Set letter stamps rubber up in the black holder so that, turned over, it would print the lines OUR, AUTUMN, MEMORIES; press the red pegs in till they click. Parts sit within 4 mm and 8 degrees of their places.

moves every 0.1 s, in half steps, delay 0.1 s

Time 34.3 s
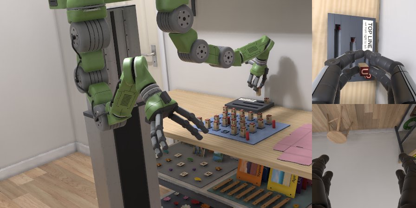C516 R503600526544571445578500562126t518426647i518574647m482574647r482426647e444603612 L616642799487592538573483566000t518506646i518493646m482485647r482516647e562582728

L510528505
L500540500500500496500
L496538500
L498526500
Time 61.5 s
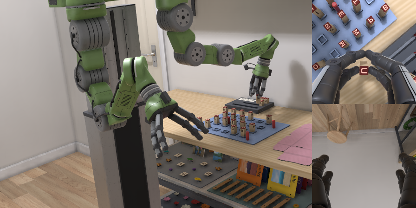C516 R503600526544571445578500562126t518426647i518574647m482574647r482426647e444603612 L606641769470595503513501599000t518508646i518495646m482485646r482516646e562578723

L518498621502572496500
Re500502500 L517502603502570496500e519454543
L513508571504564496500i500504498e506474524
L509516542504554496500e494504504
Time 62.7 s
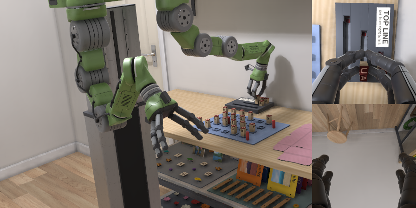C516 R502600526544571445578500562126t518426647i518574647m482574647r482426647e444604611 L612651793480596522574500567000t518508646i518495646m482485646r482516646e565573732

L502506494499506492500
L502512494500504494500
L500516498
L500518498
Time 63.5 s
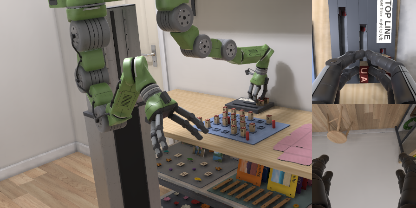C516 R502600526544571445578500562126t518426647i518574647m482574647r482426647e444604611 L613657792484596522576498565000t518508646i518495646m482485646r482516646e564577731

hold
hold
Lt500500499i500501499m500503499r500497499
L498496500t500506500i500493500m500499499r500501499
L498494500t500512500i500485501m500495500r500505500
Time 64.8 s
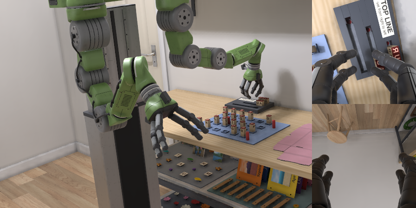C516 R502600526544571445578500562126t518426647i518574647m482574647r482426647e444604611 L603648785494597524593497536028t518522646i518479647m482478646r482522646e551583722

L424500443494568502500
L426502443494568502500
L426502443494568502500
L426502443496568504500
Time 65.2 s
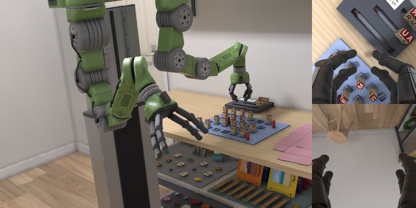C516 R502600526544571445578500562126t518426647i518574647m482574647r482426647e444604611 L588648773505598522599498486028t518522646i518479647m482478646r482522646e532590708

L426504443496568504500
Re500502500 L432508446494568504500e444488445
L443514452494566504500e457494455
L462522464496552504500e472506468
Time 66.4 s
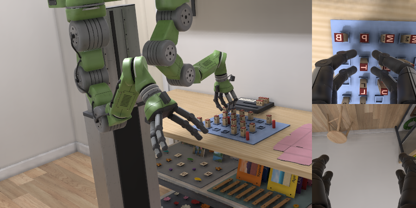C516 R502600526544571445578500562126t518426647i518574647m482574647r482426647e444604611 L569655757513599511565500424023t518520646i518481647m482480646r482520646e513591691

L500516502t500496500i500506500m500505500r500496500
L500510502t500496500i500506500m500505500r500496500
L498504500t500496500i500506500m500505500r500496500
Lt500496500i500506499m500502500r500499500
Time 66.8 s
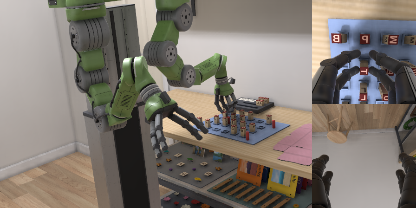C516 R502600526544571445578500562126t518426647i518574647m482574647r482426647e444604611 L569657758513599511565500424011t518515646i518488647m482485647r482517647e513592691

Lt500496500i500506500m500499500r500501500
Lt500496501i500505500
Lt500496500i500505500
Lt500495500
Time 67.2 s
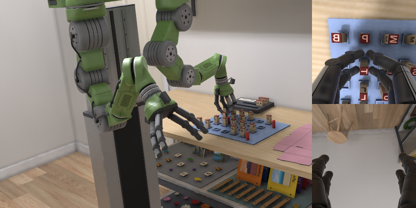C516 R502600526544571445578500562126t518426647i518574647m482574647r482426647e444604611 L569657758513599511565500424000t518510647i518494647m482484647r482518647e513592691

Lt500494500i500502500
Lt500497499i500504498m500505499r500496499
Lt500496498i500507497m500508498r500493498
L500496500i500508497r500492498
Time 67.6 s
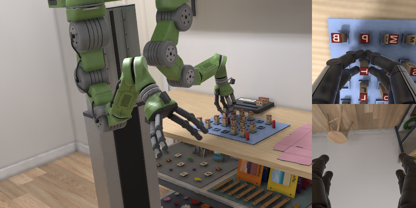C516 R502600526544571445578500562126t518426647i518574647m482574647r482426647e444604611 L569657758513599511565500424000t518507647i518495647m482485647r482517647e513592691

L500488500t500496498i500508497r500493498
L498466500500498500500
L498446504500492500500
L507436514500474500500
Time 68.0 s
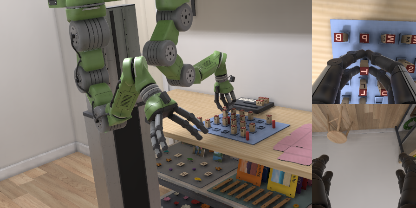C516 R502600526544571445578500562126t518426647i518574647m482574647r482426647e444604611 L569650758513599512567500426000t518508647i518496647m482486647r482516647e513590691

L515440523500456500500t500496498i500506497
Re500498500 L535458542500444500500e539502546
L552480559500440500500
L567492572500438500500
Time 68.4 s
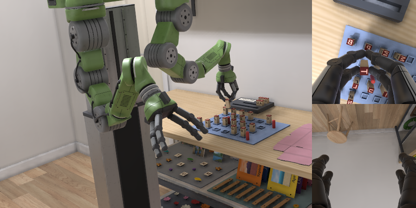C516 R502600526544571445578500562126t518426647i518574647m482574647r482426647e444604611 L576642766507598516590500456000t518508647i518496647m482486647r482516647e521590699

L571496576500438500500t500497498
L575498577500438500500
L573498578502438498500i500505498
L573498576502440498500
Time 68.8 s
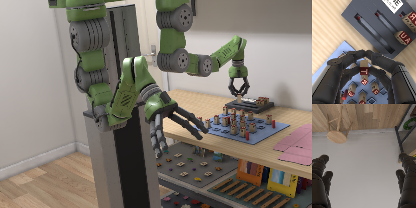C516 R502600526544571445578500562126t518426647i518574647m482574647r482426647e444604611 L590642780500599516600501495000t518508646i518496647m482486647r482516647e534588712

L571498572502440498500
L562498564502438498500
L551502553502440498500
L532508534504446498500t500497499
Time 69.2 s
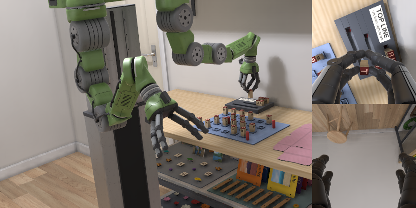C516 R503599526544571445578500562126t518426647i518574647m482574647r482426647e444604611 L606642795491599514590502544000t518508646i518496647m482486647r482516647e556577732

L515516515504452498500
L502530504502466498500
L498540500500480498500i500504498
L496536498
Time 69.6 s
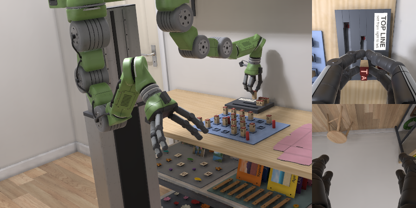C516 R502600526544571445578500562126t518426647i518574647m482574647r482426647e444604611 L608647797488598513576501565000t518509646i518496647m482486647r482516647e560574736

L498522500
L498510500502500500500
hold
Lt500497498
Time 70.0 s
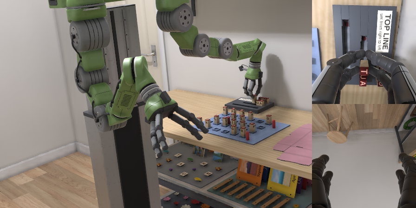C516 R502599526544571445578500562126t518426647i518574647m482574647r482426647e444604611 L608651797488598513574501567000t518509646i518496646m482486647r482516647e561575736

L498498500500500498500
hold
Lt500498499
L498498498
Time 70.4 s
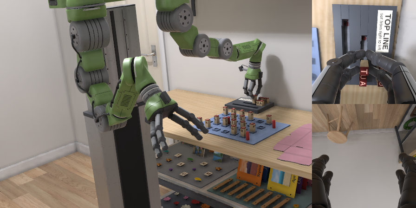C516 R502600526544571445578500562126t518426647i518574647m482574647r482426647e444604611 L608651797488598513574500567000t518509646i518496646m482486647r482516647e561576736

L498502496498500498500
L500506494496500496500
L500512494
L500516496
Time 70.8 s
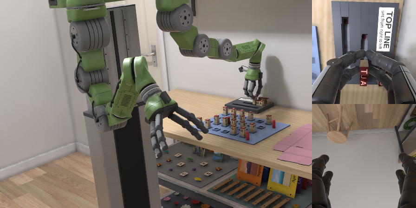C516 R502600526544571445578500562126t518426647i518574647m482574647r482426647e444604611 L609653796490599511574500567000t518509646i518496646m482486647r482516647e561576736

L500518496
L502514496i500503498
L502510496
L500506498
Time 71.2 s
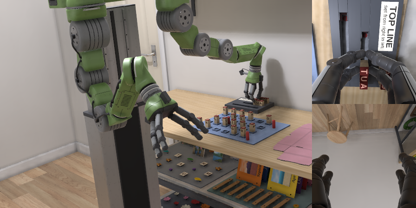C516 R502600526544571445578500562126t518426647i518574647m482574647r482426647e444604611 L609657795490599511574500567000t518509646i518496646m482486647r482516647e561577737

hold
L496500500
hold
hold
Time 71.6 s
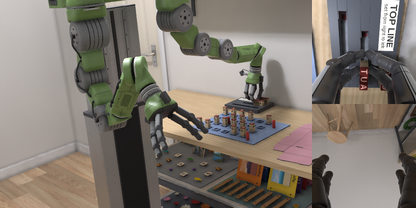C516 R502600526544571445578500562126t518426647i518574647m482574647r482426647e444604611 L609657795490599511574500567000t518509646i518496646m482486647r482516647e561577737

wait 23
Li500504499
hold
hold
hold
hold
L498498500t500501500i500498500m500503499r500496499
L498496500t500509500i500488500m500497499r500501499
L496492498t500514501i500481501m500493500r500505500
L494476494500502500500t500513501i500483501m500493500r500506500
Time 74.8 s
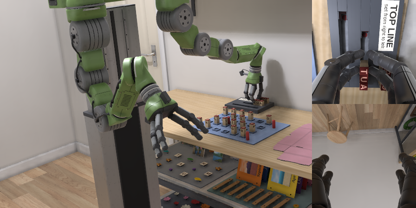C516 R502600526544571445578500562126t518426647i518574647m482574647r482426647e444604611 L609657795490599511574500567009t518514646i518490646m482484646r482517646e561577737

L489462489500508500500t500507500
L476460473502524500500t500502500
L461468452502542502500t500499500i500499500
L443480427504556504500e429564418
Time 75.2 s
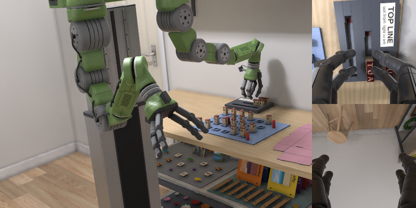C516 R502599526544571445578500562126t518426647i518574647m482574647r482426647e444604611 L605649790492599514584499554031t518524647i518476647m482478647r482522647e554583728

L432490410506566504500i500501499
L426498402504570504500
L426498402504570504500t500499500
L426500402506570504500
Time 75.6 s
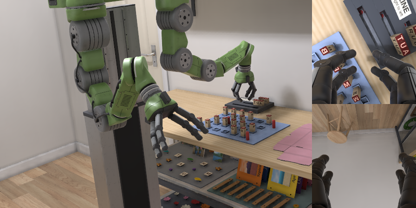C516 R502600526544571445578500562126t518426647i518574647m482574647r482426647e444604612 L590648771500598521600499507029t518523647i518478646m482478647r482522647e533595707

L426500401506570502500
L426500401504570502500
L428502400504570500500
L434506408504570498500
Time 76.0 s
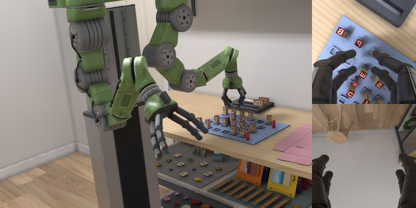C516 R502600526544571445578500562126t518426647i518574647m482574647r482426647e444604612 L577648753510597523593500463029t518522647i518478646m482478647r482522647e515597691

Re500498500 L443512421504566498500e415498421
Re500496500 L458520445504552498500e442508444
L476526467502536498500
L491518487500518500500
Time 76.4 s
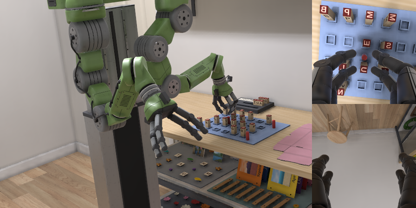C516 R502600526544571445578500562126t518426647i518574647m482574647r482426647e444604612 L566651737522595520567500426029t518522647i518478646m482478647r482522647e495597674

hold
hold
hold
hold
hold
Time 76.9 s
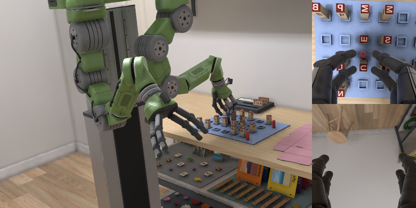C516 R502600526544571445578500562126t518426647i518574647m482574647r482426647e444604612 L566652737522596519566500425029t518522647i518478646m482478647r482522647e495597674

L498500502
L498502504
L498502502500502500500
hold
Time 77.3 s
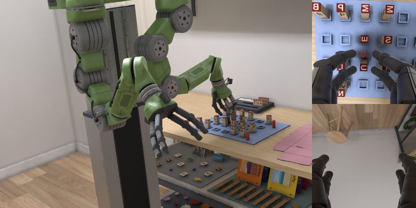C516 R502600526544571445578500562126t518426647i518574647m482574647r482426647e444604612 L565652737522596519566500425029t518522647i518478646m482478647r482522647e495597673

hold
hold
L500510502500498500500t500495500i500504500m500505500r500495500
L500520502
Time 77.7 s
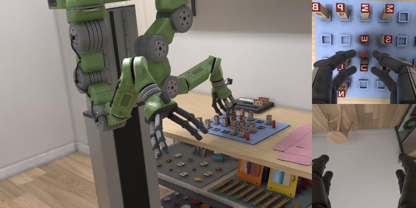C516 R502600526544571445578500562126t518426647i518574647m482574647r482426647e444604612 L565652737522596519565500424028t518522647i518478646m482478647r482522647e495597673

L500522502500498500500t500495500i500504500m500505500r500495500
L500516502t500495500i500504500m500506500r500495500
L498510502t500495500i500504500m500505500r500495500
Lt500495500i500504500m500506500r500495500
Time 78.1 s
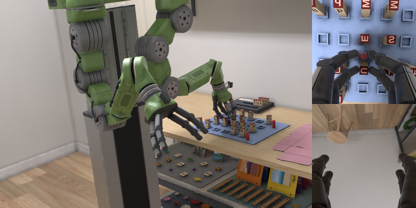C516 R502600526544571445578500562126t518426647i518574647m482574647r482426647e444604612 L566657737522596519566500425016t518514647i518483646m482484647r482516647e495598674

Lt500495500i500504500m500500499r500500499
Lt500495500i500504500m500500499r500500499
Lt500495500i500504500
Lt500495500i500504500
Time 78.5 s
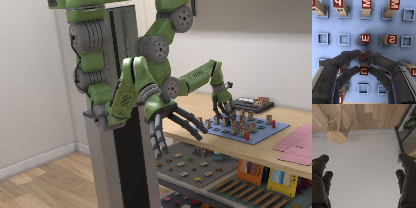C516 R502600526544571445578500562126t518426647i518574647m482574647r482426647e444604612 L565657737522596520566500425005t518508647i518487646m482484647r482517647e495598674

Li500505500
Li500505500
Li500505500
Lt500498499i500502499m500503499r500498499
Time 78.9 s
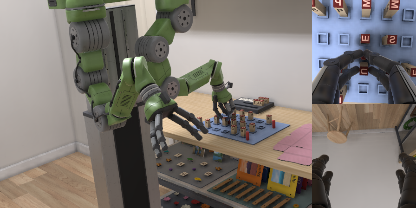C516 R502600526544571445578500562126t518426647i518574647m482574647r482426647e444604612 L565657737522596520566500425000t518505647i518492647m482484647r482517647e495598674

L500496500t500495498i500505497m500506498r500495498
L500490500
L500474502r500495499
L498458502
L498450500500498500500
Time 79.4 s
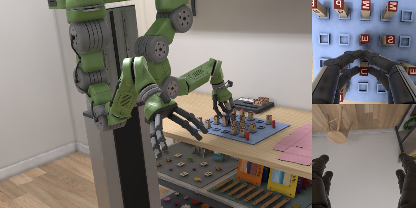C516 R502600526544571445578500562126t518426647i518574647m482574647r482426647e444604612 L566654737522596520566501425000t518504647i518491646m482485646r482516646e495598674

L500448504500492500500
L509456521498476500500
L521468541498462500500
L536482562500452500500t500497498i500505498
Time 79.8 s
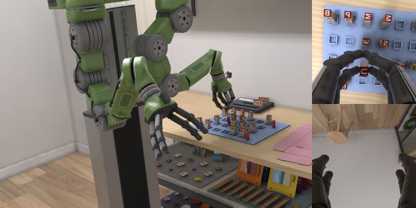C516 R502600526544571445578500562126t518426647i518574647m482574647r482426647e444604612 L567643740519596522575500433000t518504647i518491646m482485646r482516646e499597678

L547490577500448500500
L554494589500446500500
L558496597500446500500
L560498600500446500500i500504498
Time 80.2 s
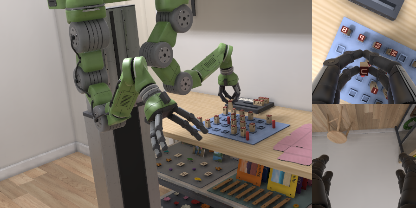C516 R502600526544571445578500562126t518426647i518574647m482574647r482426647e444604612 L576641754511596527592500462000t518504646i518491646m482485646r482516646e512598689

L560498598502448500500
L560498598502448500500
L560498596502446498500
L560498598502446498500
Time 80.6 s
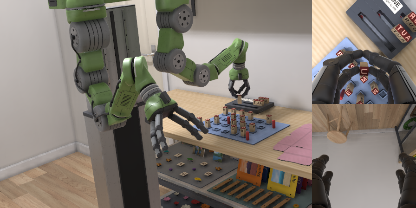C516 R502600526544571445578500562126t518426647i518574647m482574647r482426647e444604612 L591641777498596528600501505000t518504646i518491646m482485646r482516646e538594712

L558500595502448498500t500498498
L551500585502448498500
L540502570502448498500t500498499
L525508545502454498500
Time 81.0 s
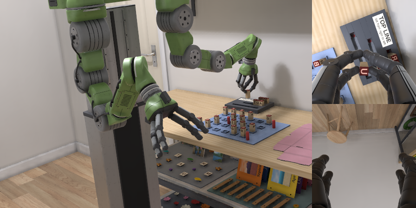C516 R503599526544571445578500562126t518426647i518574647m482574647r482426647e444604612 L603642796486596525590501544000t518504646i518492646m482485646r482516647e556582730

L511516523502460498500
L502532506502472498500t500497499
L498540500502482498500
L496536498
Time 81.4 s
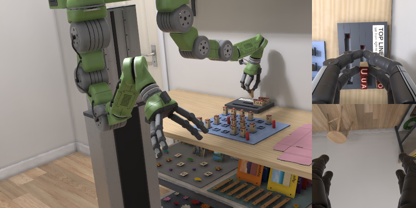C516 R502600526544571445578500562126t518426647i518574647m482574647r482426647e444604612 L605647800480596521575501566000t518504646i518492646m482485646r482516647e562578735

L498522500
L498512500
L498502500500500500500
hold
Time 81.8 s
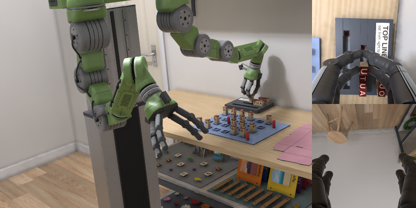C516 R502600526544571445578500562126t518426647i518574647m482574647r482426647e444604612 L605651801480596521574500567000t518504646i518492646m482485646r482516647e562578735

L498498498
Li500503499
hold
hold
L498496498
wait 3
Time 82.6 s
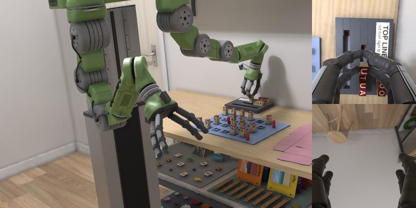C516 R502600526544571445578500562126t518426647i518574647m482574647r482426647e444604612 L606651800480596521574500567000t518504646i518491646m482485646r482516647e562578735

L498502494500500496500t500498499
L499506492499500492500
L499512492
L500516496
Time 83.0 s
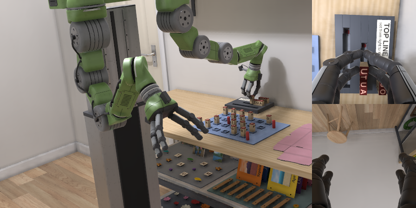C516 R502600526544571445578500562126t518426647i518574647m482574647r482426647e444604612 L606652799483596521574498567000t518504646i518491646m482485646r482516647e560581734

L500518496
L500516496
L500510498
L498506500
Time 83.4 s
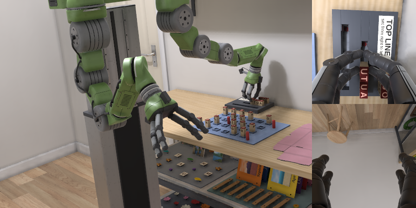C516 R502600526544571445578500562126t518426647i518574647m482574647r482426647e444604612 L606656798483596521574498567000t518504646i518491646m482485646r482516647e561581734

L498502500
hold
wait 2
Lt500499499i500502499m500504499r500496499
L498496500t500507500i500495500m500500499r500500499
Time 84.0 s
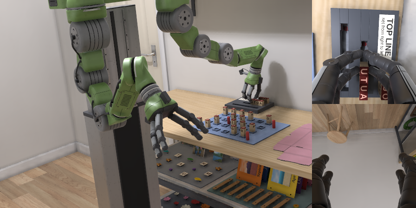C516 R502600526544571445578500562126t518426647i518574647m482574647r482426647e444604612 L606657798483596521574498567000t518505646i518491646m482485646r482516647e561581734

L498494500t500516501i500488501m500495500r500505500
L498490498t500517501i500486501m500493500r500506500
L496476496500502500500
L495462490500508500500i500495500
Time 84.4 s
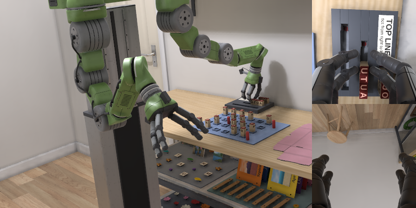C516 R502600526544571445578500562126t518426647i518574647m482574647r482426647e444604612 L606654798483596521574498567027t518522647i518479647m482479646r482521647e560581733

L492460476500524500500
L489468459500542500500
L486482439500556502500t500499500i500501500
L483492425500566504500
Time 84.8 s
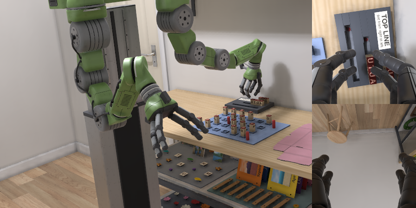C516 R502600526544571445578500562126t518426647i518574647m482574647r482426647e444604612 L605648792489596525587497549030t518523647i518477647m482478647r482522647e555586728

L485500419500570502500
L485500417500570502500
L485500417500570502500
L485500417500570502500
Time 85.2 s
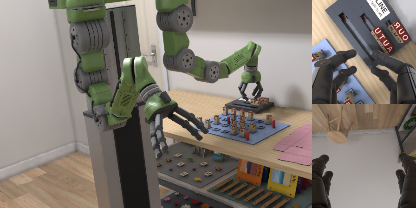C516 R502600526544571445578500562126t518426647i518574647m482574647r482426647e444604612 L602647773503596529600499494028t518522647i518478647m482478647r482522647e539597709

L485502415500570502500
L483502415500570502500
L485506421500570502500
L488512433500568500500
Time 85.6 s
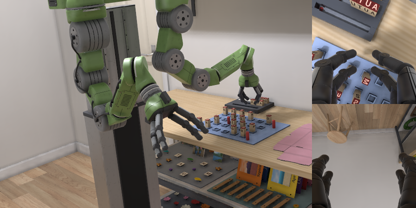C516 R502600526544571445578500562126t518426647i518574647m482574647r482426647e444604612 L599648757514596526588500452028t518522647i518478647m482478647r482522647e529600700

L493520452498554500500
L494524472498536500500
L497518488500518500500
hold
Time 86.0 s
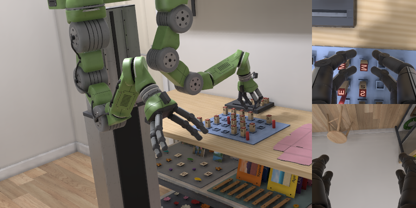C516 R502600526544571445578500562126t518426647i518574647m482574647r482426647e444604612 L598652748522596520565501424028t518522647i518478647m482478647r482522647e520602694

hold
hold
hold
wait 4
L498510502t500494500i500505500m500505500r500495500
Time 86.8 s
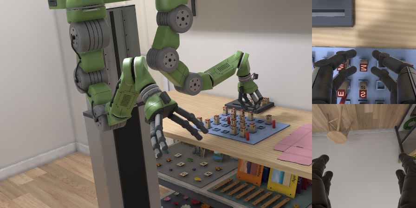C516 R502600526544571445578500562126t518426647i518574647m482574647r482426647e444604612 L598652748522596519565500424028t518522647i518478647m482478647r482522647e520602694

L500520502500502500500
L500522502t500494500i500505500m500505500r500495500
L498516502t500494500i500505500m500505500r500495500
L498508502t500494500i500505500m500505500r500495500
